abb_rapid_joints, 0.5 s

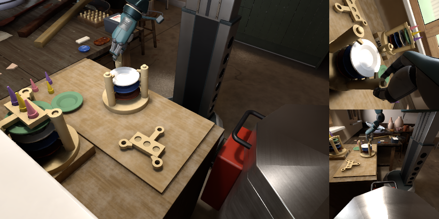R joints 12 63 132 -55 -32, 440 -83 881, 6 -34 -94, 97 24 -2, 12, tips 14 28 125, 15 66 125, 6 44 70. Torso joints 832. Camera 912 448 1294, -60 -40 -70, -60 80 5
MoveAbsJ [11.5,62.8,131.7,-54.7,-32.4], vmax, fine, tool0;
g_MoveTo 12.2;
Set_thumb [14.5,27.8,124.6];
Set_index [15.1,66.4,125.5];
Set_middle [6.2,43.6,70.2];
Set_torso [832.0];

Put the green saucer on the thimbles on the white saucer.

MoveAbsJ [11.6,62.6,131.8,-54.6,-32.4], vmax, fine, tool0;
g_MoveTo 19.0;
Set_thumb [14.4,22.8,124.6];
Set_index [15.1,70.4,125.5];
Set_middle [6.2,43.6,72.6];
